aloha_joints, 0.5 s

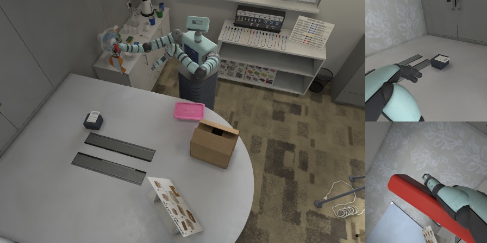R joints 67 36 6 45 143 -83 52, 624 -243 1492, -22 94 27, 97 20 12, 0, tips 56 80 66, 18 39 70, 4 39 64. L joints 101 50 -60 115 98 -99 148, 446 -20 1414, 19 -54 -82, -96 -27 -5, 81, tips 12 22 97, 18 -100 98, 4 -101 98. Torso joints 436. Base. Camera 1255 1264 2758, -37 -44 -82, -75 66 -2
[1.769, 0.865, -1.041, 2.006, 1.708, -1.729, 2.579, 1.00, 0.012, 0.022, 0.097, 0.018, -0.100, 0.098, 0.004, -0.101, 0.098, 1.174, 0.623, 0.104, 0.787, 2.487, -1.444, 0.905, 0.00, 0.056, 0.080, 0.066, 0.018, 0.039, 0.070, 0.004, 0.039, 0.064, 0.436, 0.000, 0.000, 0.000]

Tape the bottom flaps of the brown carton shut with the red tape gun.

[1.768, 0.866, -1.041, 2.006, 1.708, -1.728, 2.578, 1.00, 0.012, 0.022, 0.097, 0.018, -0.099, 0.097, 0.004, -0.101, 0.099, 1.177, 0.625, 0.100, 0.787, 2.486, -1.449, 0.905, 0.00, 0.054, 0.080, 0.067, 0.018, 0.037, 0.065, 0.004, 0.039, 0.059, 0.436, -0.006, 0.074, -0.016]
